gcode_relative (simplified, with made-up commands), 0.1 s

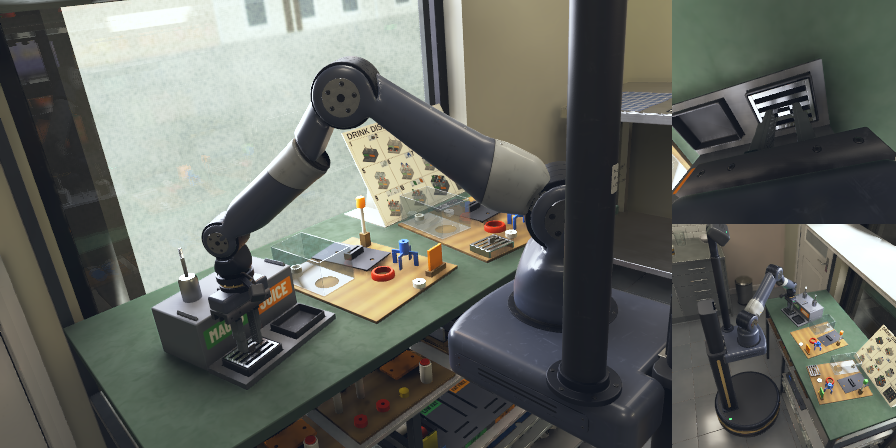R 499 348 51, 0 1 -100, -24 97 1, 27. Base. Camera -348 718 620, 75 -55 -37, -62 -77 -13

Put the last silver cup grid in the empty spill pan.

G91 G1 X-1.4 Y-13.4 Z12.7 A0.0 B0.0 C-0.5 S26.9
